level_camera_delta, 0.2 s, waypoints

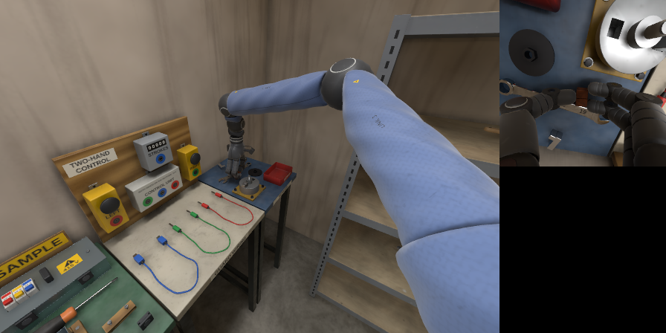R -59 550 817, 1 100 0, -40 0 -92, 16, tips 0 -21 159, 15 17 160, -15 17 160. Base. Head -13 31. Camera 582, 0 53 85, 100 0 0

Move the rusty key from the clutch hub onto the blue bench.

R500499500500500500509t500492500i500509500m500509500 B500500500 E501499
